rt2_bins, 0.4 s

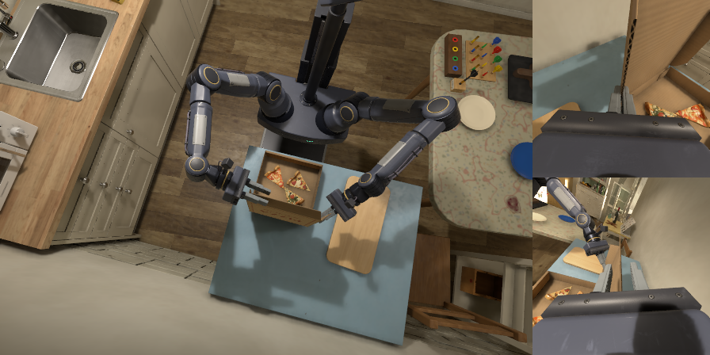R 559 -79 1200, 12 97 -19, 87 -1 49, 32. L 568 140 1016, 66 -55 -51, -67 -74 -6, 2. Base. Camera 647 -54 1969, -19 -5 -98, -24 97 0

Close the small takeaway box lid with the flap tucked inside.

0 139 127 140 127 186 128 159 128 128 128 128 128 128 255 128 128 128
